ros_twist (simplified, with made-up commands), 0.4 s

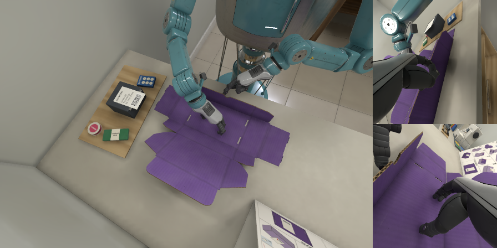R 512 -4 17, 1 0 -100, 25 97 1, 71, tips 14 5 124, 21 89 126, 4 93 125. L 362 46 60, 19 -6 -98, -67 73 -17, 0, tips 32 -78 95, 26 -110 121, 6 -40 64. Base. Camera 753 84 657, -28 -26 -93, -48 87 -10

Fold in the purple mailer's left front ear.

right_twist: {linear: {x: 0.000, y: 0.000, z: 0.000}, angular: {x: 0.00, y: 0.00, z: 0.00}}
right_gripper: {position: 0.076}
right_thumb: {thumb_x: 0.000, thumb_y: 0.000, thumb_z: 0.000}
right_index: {index_x: 0.000, index_y: 0.000, index_z: 0.000}
right_middle: {middle_x: 0.000, middle_y: 0.000, middle_z: 0.000}
left_twist: {linear: {x: -0.074, y: 0.100, z: -0.030}, angular: {x: -0.35, y: 0.27, z: 0.31}}
left_gripper: {position: 0.000}
left_thumb: {thumb_x: 0.000, thumb_y: 0.000, thumb_z: 0.000}
left_index: {index_x: 0.006, index_y: 0.000, index_z: 0.000}
left_middle: {middle_x: 0.000, middle_y: 0.000, middle_z: 0.000}
cmd_vel: {linear: {x: 0.000, y: 0.000}, angular: {z: 0.000}}
